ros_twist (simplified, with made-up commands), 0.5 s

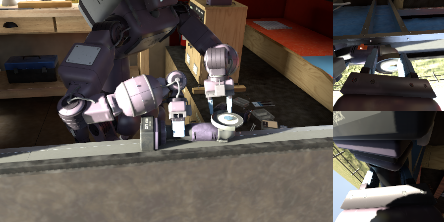R 682 -356 327, 36 -38 -85, -53 67 -52, 48. L 762 -221 389, 22 -10 -97, 82 55 13, 51. Camera 1168 -1098 883, -52 72 -47, 81 59 1

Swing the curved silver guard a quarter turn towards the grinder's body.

right_twist: {linear: {x: 0.000, y: 0.000, z: 0.002}, angular: {x: 0.00, y: 0.00, z: 0.00}}
right_gripper: {position: 0.038}
left_twist: {linear: {x: -0.004, y: 0.006, z: 0.015}, angular: {x: 0.00, y: -0.01, z: 0.01}}
left_gripper: {position: 0.072}
